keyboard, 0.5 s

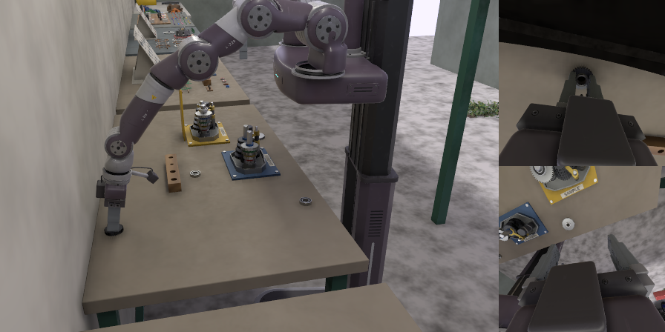R -27 337 1713, 0 100 0, -2 0 100, 94. L -357 622 987, -19 98 -5, -22 0 98, 24. Base. Camera 648, -1 43 90, 100 1 0

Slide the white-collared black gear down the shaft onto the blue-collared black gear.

L> r45 x24
